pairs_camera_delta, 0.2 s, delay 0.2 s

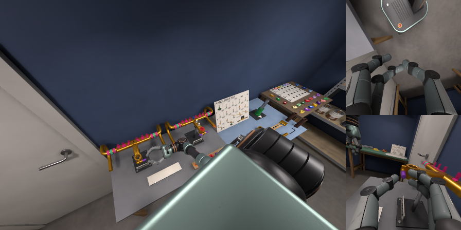R -146 266 714, -92 29 -27, -38 -84 39, 19, tips 0 -19 146, 12 18 146, -12 18 146. L -299 607 460, 3 68 73, 4 73 -68, 8, tips 0 6 144, 12 -33 146, -12 -5 145. Base. Head -38 47. Camera 1693, 0 -68 -73

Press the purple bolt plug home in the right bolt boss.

R: position x=-1 y=-2 z=+0 rotation rx=+0.5 ry=-1.7 rz=-2.0 grip=-1 thumb thumb_x=+0 thumb_y=+0 thumb_z=+0 index index_x=+0 index_y=+0 index_z=+0 middle middle_x=+0 middle_y=+0 middle_z=+0 | L: position x=+0 y=+0 z=+0 grip=-1 thumb thumb_x=+0 thumb_y=-1 thumb_z=+0 index index_x=+0 index_y=+0 index_z=+0 middle middle_x=+0 middle_y=+1 middle_z=+0 | base forward=+0 left=+0 turn_left=+0.0
